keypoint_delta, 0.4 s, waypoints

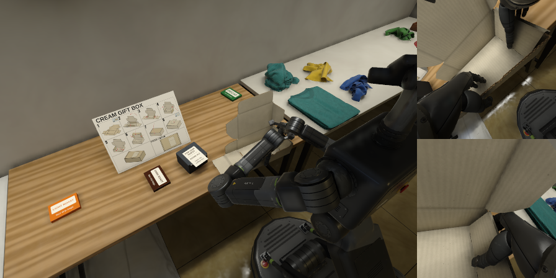R 343 918 881, -16 99 3, 21 0 98, 67, tips 18 -5 124, 21 74 125, 4 79 125, -13 85 122, -27 84 109. L 239 908 696, 11 95 -29, 34 -31 -89, 55, tips 19 -45 123, 21 -106 124, 4 -124 120, -12 -106 122, -28 -104 102. Base. Camera 943, -3 72 69, 100 4 0

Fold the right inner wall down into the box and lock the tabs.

R502498496501500505499500495t497501500i500500500m500492500r500492500l500492500 L498512503505488485503501490t500500500i500500501m501496499r500500500l501500500 B500500500
